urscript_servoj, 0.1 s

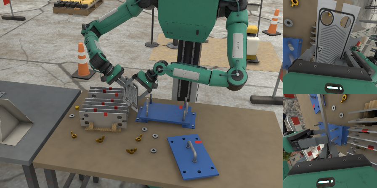R joints 22 56 -39 108 101 -77 10, 434 -236 1089, -24 67 -71, 24 -66 -71, 11. L joints 49 12 -85 102 34 -51 112, 456 -194 1071, 24 -66 -71, 24 -67 70, 99. Torso joints 909. Base. Camera 1679 280 1879, -80 -28 -53, -34 94 1
servoj([0.3771, 0.9842, -0.6733, 1.8850, 1.7559, -1.3483, 0.1800]) # right
rq_move(230) # right
servoj([0.8472, 0.2113, -1.4831, 1.7871, 0.5969, -0.8949, 1.9498]) # left
rq_move(25) # left
set_torso([0.909])
set_base([0.000, 0.000, 0.0000])

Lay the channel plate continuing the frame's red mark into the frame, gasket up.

servoj([0.3765, 0.9843, -0.6727, 1.8840, 1.7577, -1.3489, 0.1788]) # right
rq_move(195) # right
servoj([0.8479, 0.2113, -1.4828, 1.7866, 0.5997, -0.8956, 1.9502]) # left
rq_move(48) # left
